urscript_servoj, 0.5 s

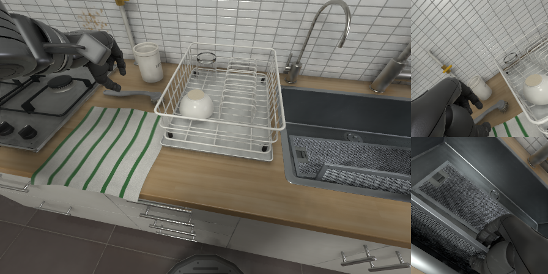R joints 95 104 -92 104 86 -68 10, 324 -560 176, -28 4 -96, 95 -15 -28, 15, tips 15 33 124, 21 62 125, 4 63 125, -13 61 122, -28 62 110. L joints 111 61 -78 130 62 -78 64, 466 188 391, 35 -5 -94, -93 13 -35, 14, tips 15 -26 124, 15 -67 125, 7 -43 74, -10 -40 66, -22 -40 59. Torso joints 246. Base. Head 0 45. Camera 112 -1 611, 65 0 -76, 0 -100 0
servoj([1.6629, 1.8143, -1.6065, 1.8152, 1.4975, -1.1903, 0.1748]) # right
rq_move(216) # right
set_thumb([0.015, 0.033, 0.124]) # right
set_index([0.021, 0.062, 0.125]) # right
set_middle([0.004, 0.063, 0.125]) # right
set_ring([-0.013, 0.061, 0.122]) # right
set_little([-0.028, 0.062, 0.110]) # right
servoj([1.9327, 1.0663, -1.3618, 2.2746, 1.0782, -1.3570, 1.1167]) # left
rq_move(217) # left
set_thumb([0.015, -0.026, 0.124]) # left
set_index([0.015, -0.067, 0.125]) # left
set_middle([0.007, -0.043, 0.074]) # left
set_ring([-0.010, -0.040, 0.066]) # left
set_little([-0.022, -0.040, 0.059]) # left
set_torso([0.246])
set_base([0.000, 0.000, 0.0000])
set_head([0.0025, 0.7851])

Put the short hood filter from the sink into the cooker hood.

servoj([1.6568, 1.8616, -1.6375, 1.8591, 1.4753, -1.0901, 0.1796]) # right
rq_move(241) # right
set_thumb([0.015, 0.038, 0.125]) # right
set_index([0.021, 0.056, 0.126]) # right
set_middle([0.004, 0.056, 0.126]) # right
set_ring([-0.013, 0.054, 0.122]) # right
set_little([-0.028, 0.053, 0.109]) # right
set_index([0.014, -0.068, 0.125]) # left
set_middle([0.006, -0.043, 0.073]) # left
set_base([0.000, 0.000, -0.0002])
